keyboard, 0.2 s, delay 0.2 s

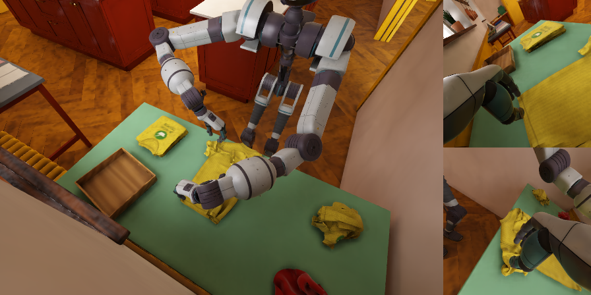R -11 889 705, -1 100 -1, 87 0 -49, 36, tips 21 30 154, 30 86 155, 6 86 155. L -117 899 359, -2 100 1, 88 2 -48, 31, tips 21 -33 153, 30 -84 155, 6 -84 155. Base. Camera 974, 2 82 58, 100 -2 0

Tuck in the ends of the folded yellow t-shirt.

R> a8 f11 w2 x1 L> a10 f9 w6
